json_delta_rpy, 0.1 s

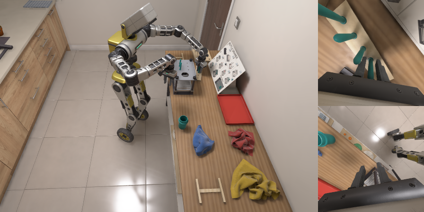R 430 -142 228, 0 0 -100, -99 13 0, 33. L 546 339 36, 0 0 -100, 86 -52 0, 27. Base. Camera 825 -1172 1238, -27 60 -76, 90 44 3

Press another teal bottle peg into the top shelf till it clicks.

{}
